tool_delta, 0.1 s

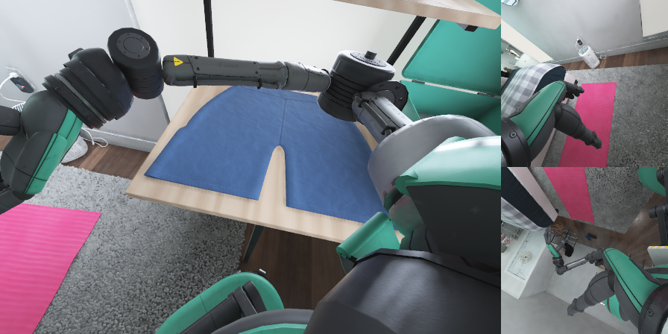R -279 135 76, -65 -47 -60, -19 86 -46, 96, tips 15 -12 123, 21 106 124, 4 106 125, -13 107 122, -28 104 102. L -584 283 -117, -1 100 0, 54 1 -84, 96, tips 15 12 123, 21 -106 124, 4 -106 125, -13 -107 122, -28 -104 102. Base. Head -34 42. Camera 417, 8 82 57, 100 -9 0

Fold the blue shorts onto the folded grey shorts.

R583439444538550519500t500500500i500500500m500500500r500500500l500500500 L501499499t500500500i500500500m500500500r500500500 B500500500
